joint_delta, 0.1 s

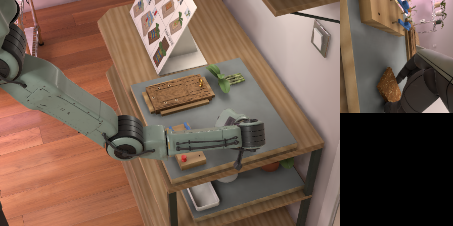R joints 34 33 59 52 -95 -145, 678 -188 44, 62 12 -78, -19 98 0, 31, tips 19 21 149, 19 90 150, 8 52 86, -14 48 76. Torso joints 744. Base. Camera -204 -1039 1372, 41 57 -71, 79 -62 -4

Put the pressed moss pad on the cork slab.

R494483550503491535485t501508499i501493499m500500496r500500497 B500500500
